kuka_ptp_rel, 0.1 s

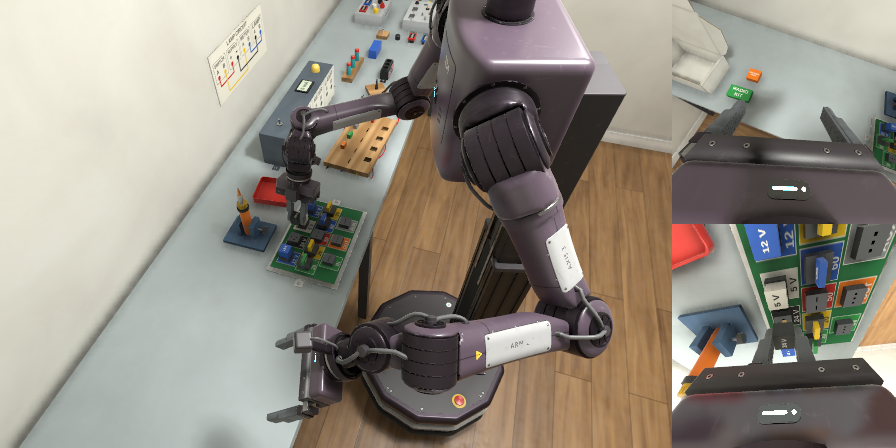R joints 14 16 -22 81 -69 -55 18, 457 -85 91, 10 28 -95, -94 33 0, 27. L joints -34 25 53 126 -65 -26 -121, 397 456 322, 75 2 -66, 4 -100 1, 110. Torso joints 919. Base. Camera 269 721 1051, 6 -63 -77, -100 -6 -3

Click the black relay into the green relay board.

R: PTP_REL {A1 0.49, A2 -0.22, A3 -1.21, A4 -1.81, A5 2.33, A6 1.05, A7 -2.38}
R: GRIP(15.7)
L: PTP_REL {A1 -0.08, A2 -0.10, A3 0.07, A4 0.18, A5 -0.02, A6 0.00, A7 0.03}
